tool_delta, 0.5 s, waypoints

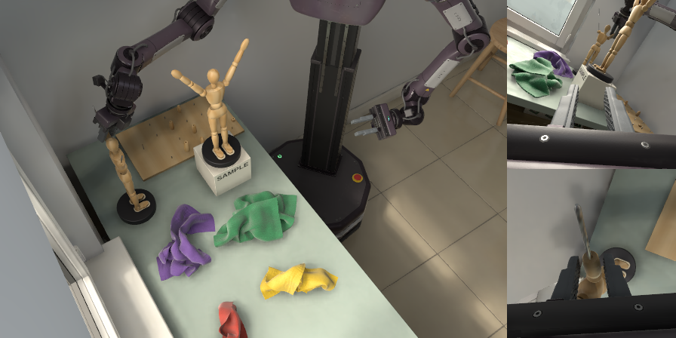R -438 1135 930, -46 89 -3, 51 29 81, 27. L 319 1296 1082, -93 -12 -34, -26 -43 87, 30. Base. Camera 2207, -1 82 58, 100 2 0

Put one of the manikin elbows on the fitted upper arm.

R614506413502499505500 L500500500500500500500 B500500500
